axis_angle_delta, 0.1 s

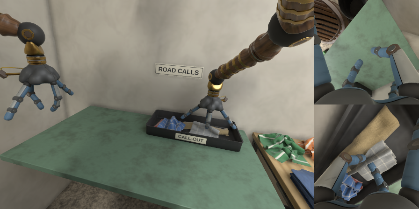R 824 -291 60, 0 0 -100, -100 5 0, 14, tips 0 -17 179, 144 0 159, 0 17 179, -146 0 157. L 437 407 207, 0 0 -100, -4 100 0, 40, tips 0 30 179, 146 0 158, 0 -29 179, -146 0 157. Base. Camera -42 -196 485, 90 22 -36, 26 -96 6

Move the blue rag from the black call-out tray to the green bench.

right position: 0.1 0.0 0.0; rotation: -0.21 -0.98 0.00 1.1; gripper: 2.2; thumb: 0.0 -0.4 0.0; index: 0.2 0.0 -0.2; middle: 0.0 0.4 0.0; ring: 0.0 0.0 0.0
left gripper: 4.0; thumb: 0.0 -0.1 0.0; index: 0.0 0.0 0.0; middle: 0.0 0.0 0.0; ring: 0.0 0.0 0.0
base: 0.0 0.0 0.0
